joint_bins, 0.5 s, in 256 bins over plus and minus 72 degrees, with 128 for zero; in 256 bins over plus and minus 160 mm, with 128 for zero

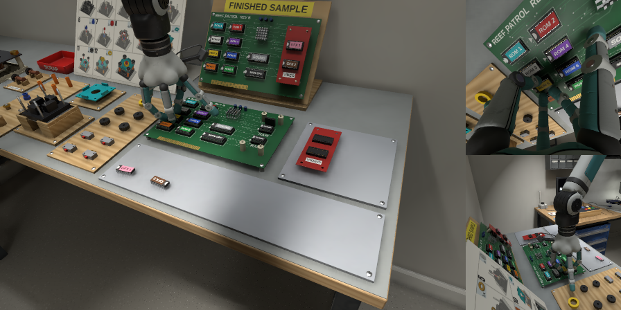R joints -33 56 86 0 37 -168, 560 321 30, 0 0 -100, -93 -36 0, 21, tips 0 -18 146, 99 -32 141, 10 14 146, -11 15 146, -101 -33 139. Torso joints 807. Camera 269 -257 406, 48 60 -64, 74 -67 -7

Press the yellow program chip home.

128 126 129 128 129 128 36 128 127 128 134 126 123 128 128 128 128 128 128 123 126 124 128
